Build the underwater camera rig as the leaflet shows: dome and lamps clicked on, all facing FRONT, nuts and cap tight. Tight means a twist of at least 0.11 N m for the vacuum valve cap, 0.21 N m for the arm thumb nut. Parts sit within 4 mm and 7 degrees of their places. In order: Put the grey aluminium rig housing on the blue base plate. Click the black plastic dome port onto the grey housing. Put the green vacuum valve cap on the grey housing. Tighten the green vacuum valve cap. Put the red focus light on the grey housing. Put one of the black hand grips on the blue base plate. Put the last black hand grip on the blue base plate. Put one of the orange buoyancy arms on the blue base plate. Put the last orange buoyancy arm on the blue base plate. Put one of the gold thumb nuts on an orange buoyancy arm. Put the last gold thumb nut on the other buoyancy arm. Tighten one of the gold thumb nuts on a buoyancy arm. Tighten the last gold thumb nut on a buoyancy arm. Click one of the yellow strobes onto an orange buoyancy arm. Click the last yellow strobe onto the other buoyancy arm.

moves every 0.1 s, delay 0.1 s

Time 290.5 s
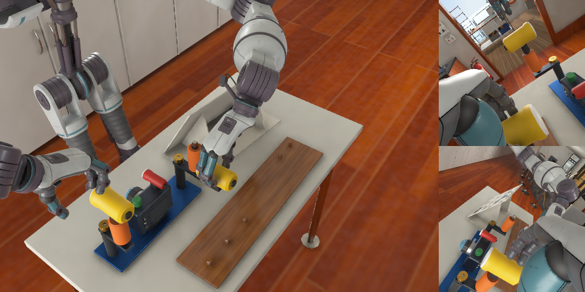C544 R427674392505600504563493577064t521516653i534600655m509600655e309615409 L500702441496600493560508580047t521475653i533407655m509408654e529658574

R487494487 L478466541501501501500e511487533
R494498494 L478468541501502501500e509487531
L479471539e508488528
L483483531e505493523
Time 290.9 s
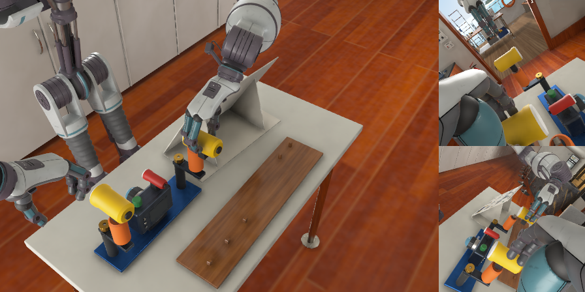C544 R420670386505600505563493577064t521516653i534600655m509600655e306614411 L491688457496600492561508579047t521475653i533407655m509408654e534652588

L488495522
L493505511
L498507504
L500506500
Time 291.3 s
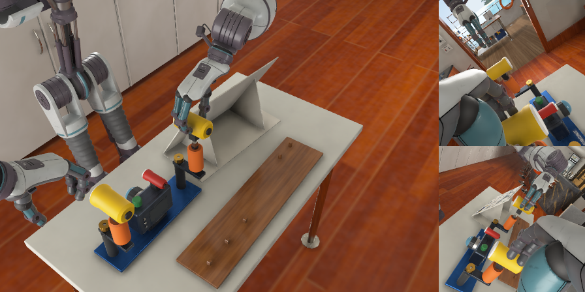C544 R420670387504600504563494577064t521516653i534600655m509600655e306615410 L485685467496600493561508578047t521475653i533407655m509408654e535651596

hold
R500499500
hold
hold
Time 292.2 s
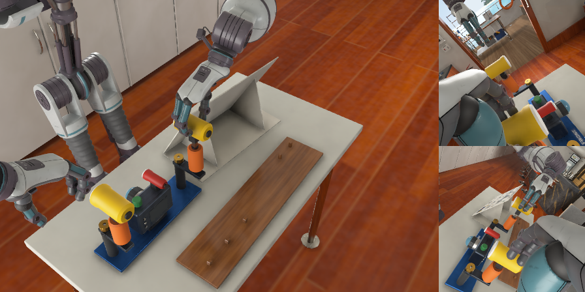C544 R420670386504600504563494577064t521516653i534600655m509600655e306615410 L486686467495600493562508578047t521475653i533407655m509408654e535652596

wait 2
L500500501501500501500
L500503501
L500505501502500501500
L499509501
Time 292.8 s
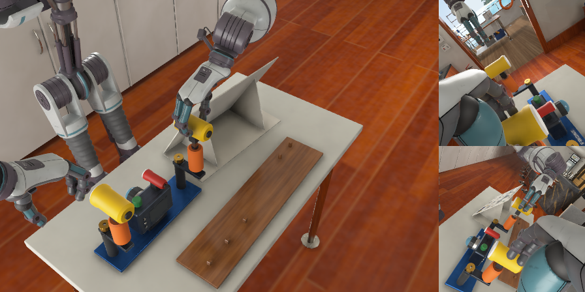C544 R420670386504600504563494577064t521516653i534600655m509600655e306614410 L486687467494600494561508578047t521475653i533407655m509408654e535652596

L499511500
L500514501
L500514500
L500513500
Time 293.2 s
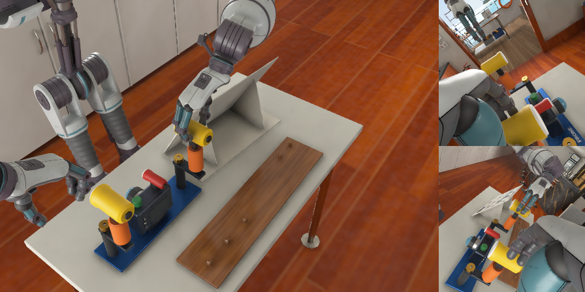C544 R420670386504600504563494577064t521516653i534600655m509600655e306615410 L485692467494600495561507579047t521475653i533408655m509408654e534654596

L500513500
L500514500
L500514500
L500512500
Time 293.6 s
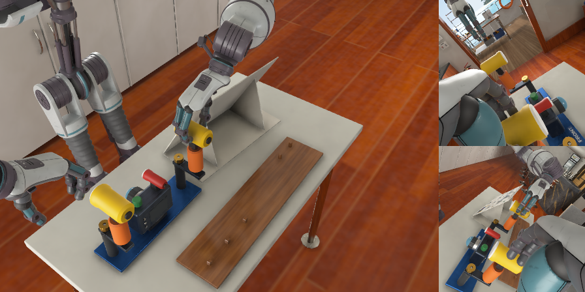C544 R420670387504600504563494577064t521516653i534600655m509600655e306614410 L485692467494600495561508579047t520475653i533408655m509408654e534655596

L500510501
L500505501
L500500500
L500498500
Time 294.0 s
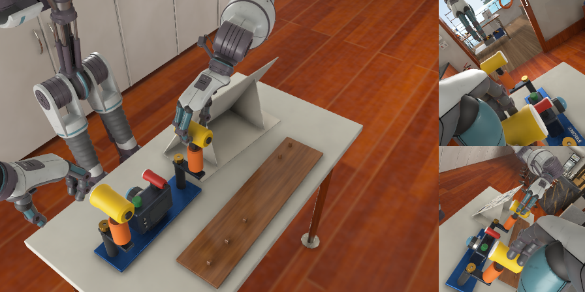C544 R420671386504600504563494577064t521516653i534600655m509600655e306615410 L485692467494600495561508579047t520475653i533408655m509408654e534655596

L500496501
Le501494501
hold
hold
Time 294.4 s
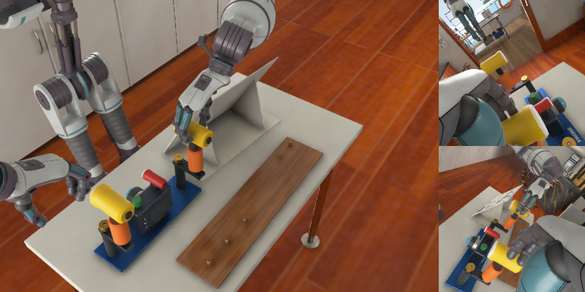C544 R420670386504600504563494577064t521516653i534600655m509600655e306615410 L485692467494600495561507579047t520475653i533408655m509408654e534655596

hold
L500499500t503471493i499515497m500514496
L500500500t501490498i500505499m500505499
Lt500501500i500499500m500499500
L500499500
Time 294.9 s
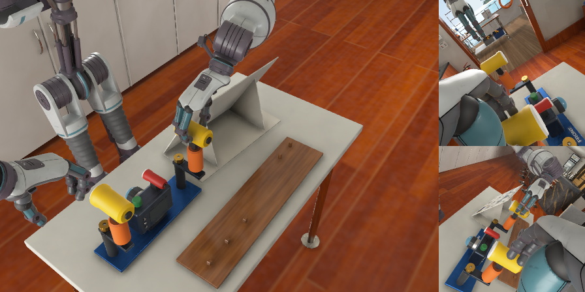C544 R420670386504600504563494577064t521516653i534600655m509600655e306614410 L485692467494600495561508579048t521476653i533407655m509408655e534654596

L500494501i500499500m500499500
L501488501t500500499
L502480503t500502500i500497500m500497500
L503475506t500507500i500494500m500494500
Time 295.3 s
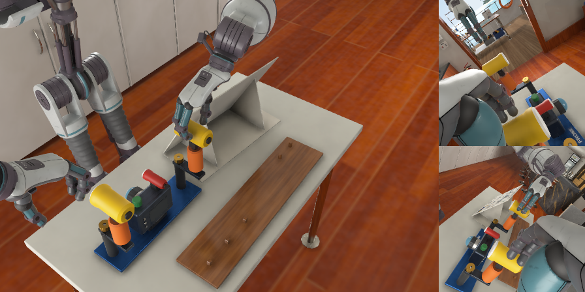C544 R420670386504600504563494577064t521516653i534600655m509600655e306614410 L486689467494600495561508579051t521477653i533406655m509406655e534653596

L507473514t501508501i500493500m500492500
L512473523i500496500m500495500
L516477534t501503500i500499500m500499500e505485534
L519480541e503485542
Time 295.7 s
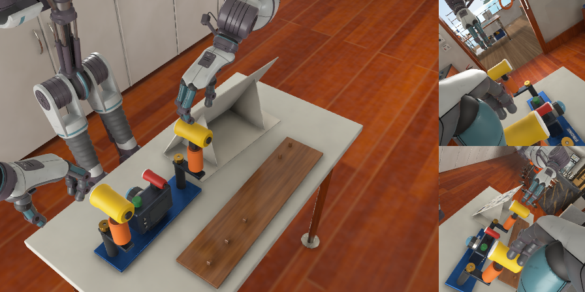C544 R420670386504600504563494577064t521516653i534600655m509600655e306614410 L489678474494600495561508579065t521485653i533399655m509399655e536648600

L520483541e501488543
L517485537t500499500e499490538
L512490526
L508494515
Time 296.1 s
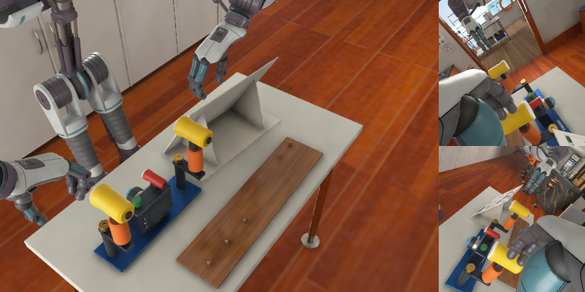C544 R420670387504600504563494577064t521516653i534600655m509600655e306614410 L496671490494600495561508579065t521485653i533399655m509400655e537643617

L504498506
hold
hold
hold
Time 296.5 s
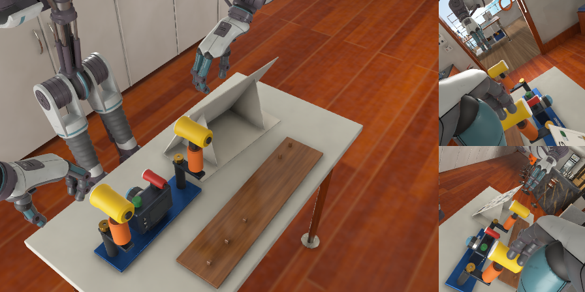C544 R420670386504600504563494577064t521516653i534600655m509600655e306614410 L498670492494600495561508579064t521484653i533399655m509400655e536642621

hold
hold
hold
hold
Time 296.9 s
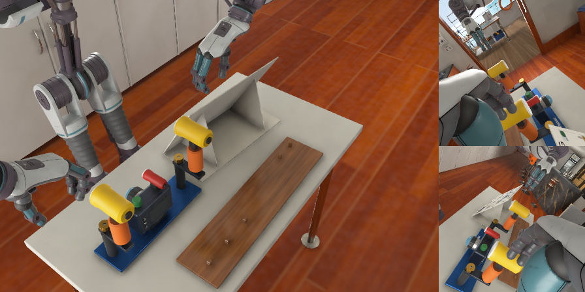C544 R420670386504600504563494577064t521516653i534600655m509600655e306614410 L498670492494600495561508579064t521484653i533399655m509400655e536642621

hold
hold
hold
hold
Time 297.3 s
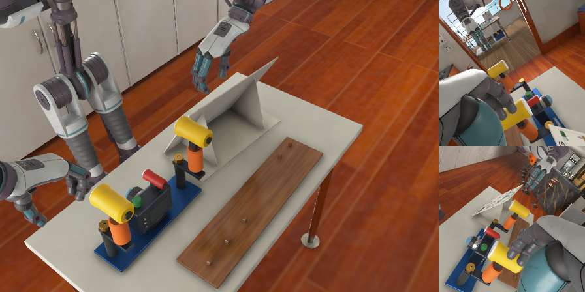C544 R420670386504600504563494577064t521516653i534600655m509600655e306614410 L498670492494600495561507579064t521484653i533399655m509400655e536642621

done
